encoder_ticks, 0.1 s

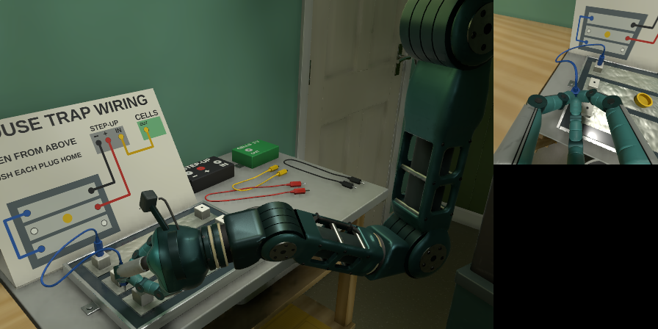R joints -82 -6 122 -20 -37 151, 252 421 92, 68 48 -55, 29 -87 -40, 0, tips 0 -11 151, 10 6 152, -1 1 146. Torso joints 676. Camera -305 535 510, 80 -46 -40, -50 -87 0
1113,1982,3431,1817,1625,3760,0,0,-11,151,10,6,152,-1,1,146,676

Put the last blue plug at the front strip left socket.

1129,1942,3461,1838,1640,3743,2,0,4,143,-11,-6,137,9,-5,138,676
